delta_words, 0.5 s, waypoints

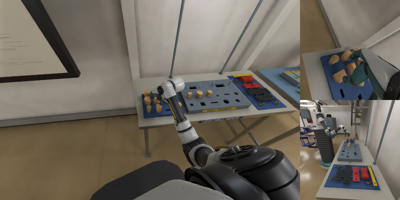R 43 578 497, 0 100 1, -71 0 70, 54, tips 15 12 124, 24 82 126, 6 81 125, -10 40 66, -22 39 59. Base. Head -23 49. Camera 672, 0 75 66, 100 0 0

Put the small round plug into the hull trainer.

R left 55 down 15 near 21 ccw 5 close 1t500500500i500500500r500500499l500500500 B500500500 E501500
